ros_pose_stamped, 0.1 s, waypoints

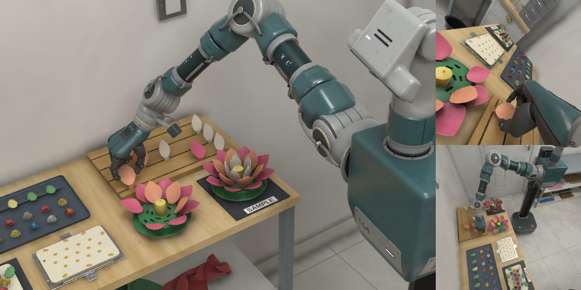R 389 -624 57, 6 -14 -99, 99 14 4, 23, tips 15 20 124, 15 73 126, 7 45 64, -10 42 57, -22 41 52. Base. Camera 659 681 1035, -30 -76 -57, -91 40 -5
pose: {position: {x: 0.3887, y: -0.6237, z: 0.0570}, orientation: {x: 0.655, y: 0.752, z: -0.034, w: 0.067}}
gripper: {position: 0.0234}
thumb: {thumb_x: 0.0149, thumb_y: 0.0203, thumb_z: 0.1243}
index: {index_x: 0.0152, index_y: 0.0729, index_z: 0.1255}
middle: {middle_x: 0.0066, middle_y: 0.0445, middle_z: 0.0644}
ring: {ring_x: -0.0097, ring_y: 0.0420, ring_z: 0.0572}
little: {little_x: -0.0219, little_y: 0.0411, little_z: 0.0522}
base: {forward: 0.0000, left: 0.0000, turn_left: 0.000}

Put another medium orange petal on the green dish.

pose: {position: {x: 0.3888, y: -0.6232, z: 0.0590}, orientation: {x: 0.655, y: 0.751, z: -0.041, w: 0.072}}
gripper: {position: 0.0089}
thumb: {thumb_x: 0.0158, thumb_y: 0.0276, thumb_z: 0.1234}
index: {index_x: 0.0159, index_y: 0.0656, index_z: 0.1245}
middle: {middle_x: 0.0066, middle_y: 0.0446, middle_z: 0.0643}
ring: {ring_x: -0.0098, ring_y: 0.0413, ring_z: 0.0577}
little: {little_x: -0.0213, little_y: 0.0411, little_z: 0.0530}
base: {forward: -0.0004, left: -0.0002, turn_left: 0.000}
